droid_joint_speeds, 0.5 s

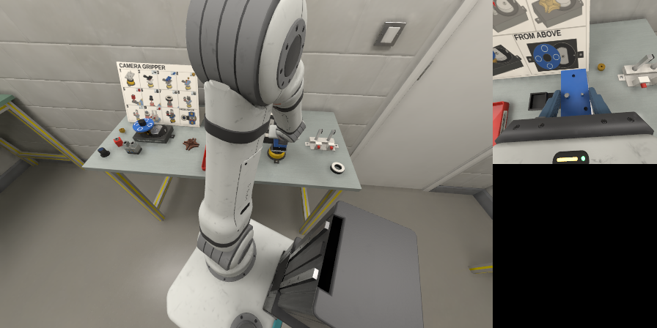R joints 95 8 136 -79 -19 58, 91 -478 122, 27 -62 -74, -92 -39 -1, 53. Torso joints 407. Base. Head -62 52. Camera -41 83 632, 29 -54 -79, -88 -47 0

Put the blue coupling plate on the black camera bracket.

[0.00, 0.07, 0.02, 0.26, -0.02, -0.28, 0.60, 0.000, 0.000, 0.000, 0.000, 0.00, 0.00]
